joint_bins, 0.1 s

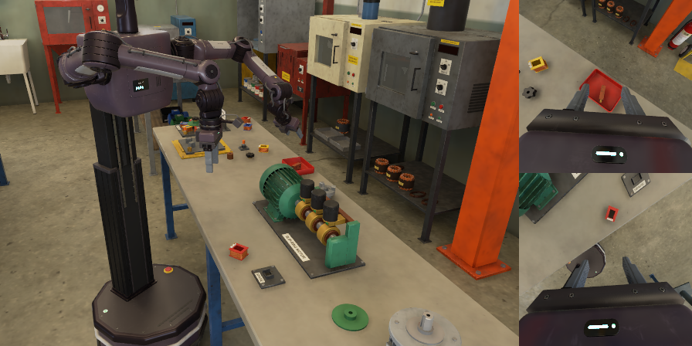R joints 110 19 -114 93 -72 18 134, 496 -65 312, 0 0 -100, 48 -88 0, 62. L joints 81 81 -110 94 -73 -45 17, 370 619 196, 1 68 -73, 100 -1 0, 60. Torso joints 858. Base. Camera 1351 -970 850, -54 73 -42, 80 60 1

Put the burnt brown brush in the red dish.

done
